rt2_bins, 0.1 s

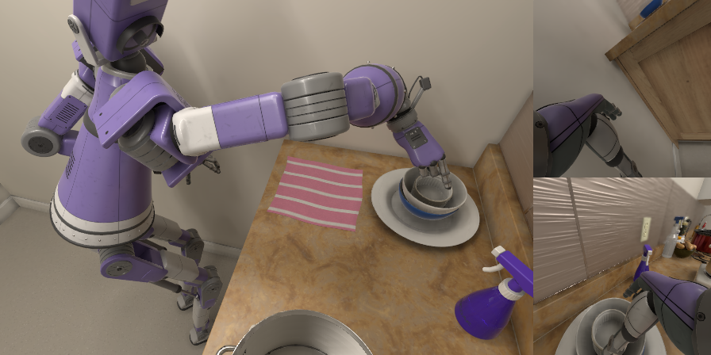R 617 -433 1067, 48 -15 -86, -31 -95 0, 63, tips 15 -6 125, 15 99 126, 6 45 67, -10 42 60. L 199 134 768, 22 -4 -98, -95 20 -22, 96, tips 15 12 123, 21 -106 124, 4 -106 125, -13 -107 122. Camera 26 -707 1591, 32 62 -72, 87 -49 -3

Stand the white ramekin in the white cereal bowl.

0 114 134 137 128 128 128 81 128 128 128 128 128 128 128 128 130 128 128 130 128 128 128 128 128 128 0 128 128 128 128 128 128 128 128 128 128 128 128
